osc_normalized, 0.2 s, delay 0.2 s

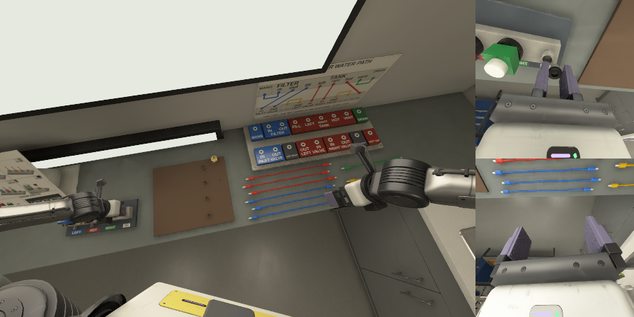R 370 -268 331, 7 6 -100, 52 -85 -1, 94. L 176 484 99, 0 0 -100, 34 -94 0, 22. Base. Head 12 69. Camera 215 12 836, 36 8 -93, 21 -98 0

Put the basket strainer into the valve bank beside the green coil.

[0.000, 0.000, 0.000, 0.000, 0.000, 0.000, -1.00, -0.003, 0.013, -0.005, 0.000, 0.000, 0.000, 0.58, 0.000, 0.000, 0.000, 0.000, 0.000]
